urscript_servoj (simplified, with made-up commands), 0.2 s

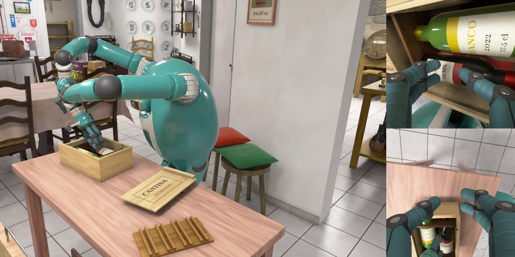R joints 119 57 -93 100 -68 81 34, 459 -123 1038, -1 -1 -100, -86 -51 1, 28, tips 0 -23 146, 12 22 146, -12 22 147. L joints 103 39 -90 93 -70 100 3, 385 112 932, -34 34 -88, 25 -86 -44, 26, tips 0 20 145, 12 -22 147, -12 -23 146. Torso joints 468. Base. Camera 576 1387 1441, -43 -84 -33, -90 44 3
right: servoj([2.0718, 1.0004, -1.6199, 1.7536, -1.1893, 1.4209, 0.5876])
right: rq_move(198)
right: set_thumb([0.000, -0.023, 0.146])
right: set_index([0.012, 0.022, 0.146])
right: set_middle([-0.012, 0.022, 0.147])
left: servoj([1.8048, 0.6735, -1.5653, 1.6176, -1.2213, 1.7486, 0.0499])
left: rq_move(203)
left: set_thumb([0.000, 0.020, 0.145])
left: set_index([0.012, -0.022, 0.147])
left: set_middle([-0.012, -0.023, 0.146])
set_torso([0.468])
set_base([0.000, 0.000, 0.0000])

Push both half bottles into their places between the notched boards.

right: servoj([2.0733, 1.0014, -1.6193, 1.7547, -1.1890, 1.4213, 0.5882])
right: rq_move(197)
left: servoj([1.8150, 0.6852, -1.5586, 1.6328, -1.2094, 1.7565, 0.0565])
left: rq_move(180)
left: set_thumb([0.000, 0.031, 0.147])
left: set_index([0.012, -0.023, 0.147])
set_base([0.000, 0.000, 0.0002])
